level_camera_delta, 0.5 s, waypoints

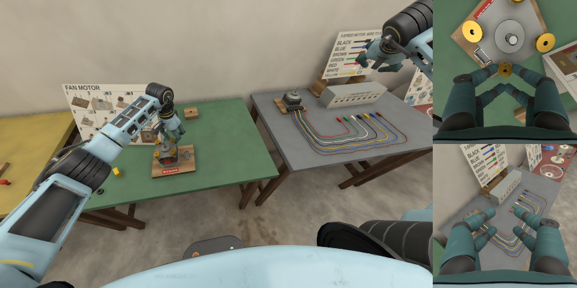R 518 205 491, 58 57 58, 71 0 -71, 28, tips 18 -22 131, 19 22 131, -19 22 131, -19 -23 131. L -191 505 426, -1 100 0, -89 0 46, 19, tips 18 18 130, 19 -17 131, -19 -6 127, -19 6 127. Base. Camera 1444, 0 79 61, 100 0 0

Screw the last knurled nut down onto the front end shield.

R500500499501501501499t500500500i500500500m500500500r500501500 L510499480500642500486t500495499i500506498m500496502r500504502 B500500500
